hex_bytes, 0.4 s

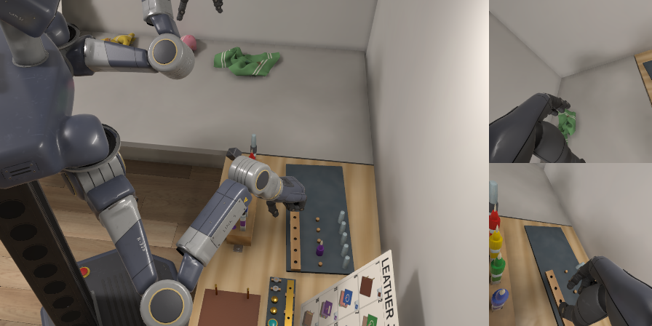R 95 918 728, -1 100 0, 82 1 57, 13, tips 15 27 124, 15 67 126, 7 44 74, -10 40 66, -22 39 59. L -125 660 1224, 0 100 0, -91 0 -40, 96, tips 15 12 123, 21 -106 124, 4 -106 125, -13 -107 122, -28 -104 102. Base. Camera 1041, 0 72 69, 100 0 0

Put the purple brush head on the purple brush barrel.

4869E396F80B8057A4DCC800800800800800800800800800800800800800800800800800800800800800000800800800800800800800800800800800800800800800800800800
